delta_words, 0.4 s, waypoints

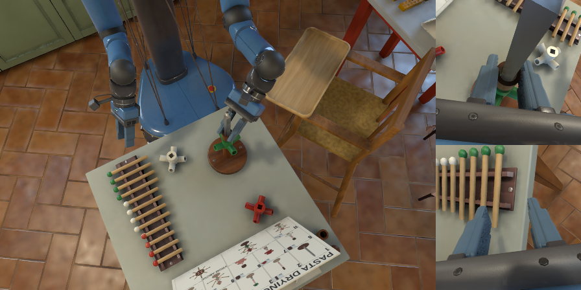R -324 980 422, -12 79 -60, -63 41 66, 48. L 2 868 388, -51 62 -59, -76 0 65, 28. Base. Camera 1859, -3 93 38, 100 3 0

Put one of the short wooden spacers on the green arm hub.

R right 0 L down 12 away 1 tipaway 0 close 4
